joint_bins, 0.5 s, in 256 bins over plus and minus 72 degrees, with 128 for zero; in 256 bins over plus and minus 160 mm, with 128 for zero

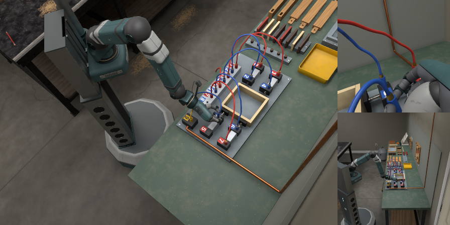R joints 46 53 113 -48 63, 516 -423 908, 79 -5 -61, -3 -100 4, 1, tips 19 34 106, 19 56 108, 7 45 62. Torso joints 694. Base. Camera 326 -1014 2100, -3 50 -87, 96 -22 -16

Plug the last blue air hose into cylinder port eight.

128 133 127 117 135 0 128 128 128 128 128 128 128 128 128 128 128 128 128
